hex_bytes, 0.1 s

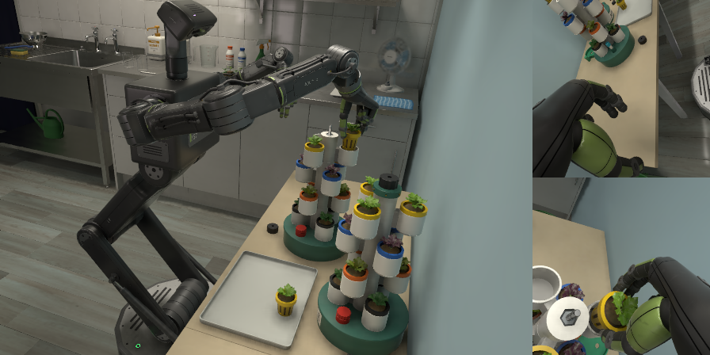R 251 356 1038, 0 100 0, 76 0 64, 46, tips 15 15 124, 24 76 125, 6 76 125, -10 42 56, -22 42 51. L 88 470 1568, 0 100 0, -17 0 98, 61, tips 15 -8 124, 24 -85 126, 6 -85 125, -10 -40 66, -22 -39 59. Base. Camera 734, 2 44 90, 100 -6 0

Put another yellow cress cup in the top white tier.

803802854800800800AC28008008008008008008008008008008008008008008008008008008008008005B0800800800800800800800800800800800800800800800800800800
